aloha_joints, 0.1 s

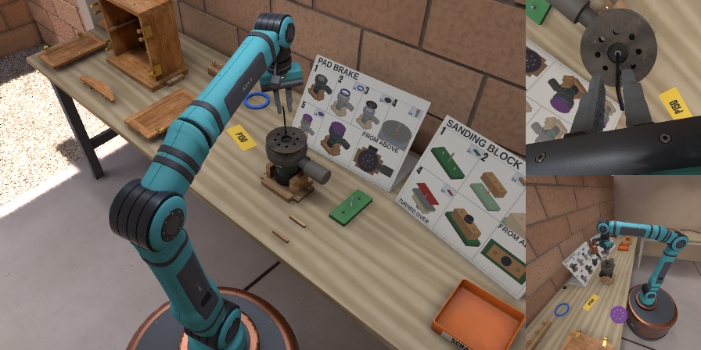R joints -8 -13 95 -7 99 -37, 502 37 307, -1 -12 -99, -70 71 -8, 19. Base. Camera -327 -559 1084, 54 45 -71, 60 -80 -5
[-0.141, -0.228, 1.658, -0.116, 1.735, -0.645, 0.17, 0.000, 0.000, 0.000]

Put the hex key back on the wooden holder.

[-0.293, -0.228, 1.679, -0.408, 1.786, -0.790, 0.17, 0.000, 0.000, 0.000]
